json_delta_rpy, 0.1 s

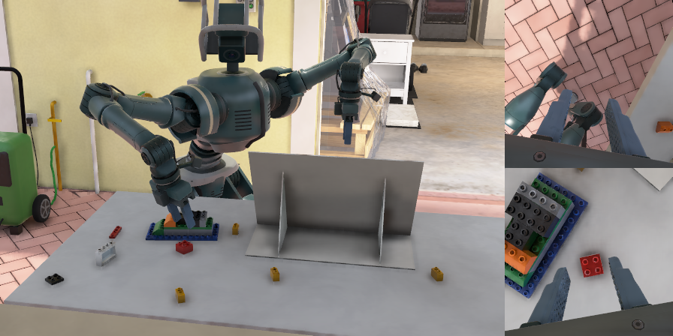R 321 -508 89, 3 34 -94, 100 -8 0, 46. L 388 139 173, 0 0 -100, 61 -80 0, 40. Base. Camera 1402 -1509 737, -61 72 -33, 76 65 1

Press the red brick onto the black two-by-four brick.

{"right": {"position": {"x": 0.1, "y": 0.4, "z": -3.8}, "rotation": {"roll": -3.9, "pitch": 0.3, "yaw": 0.0}}}
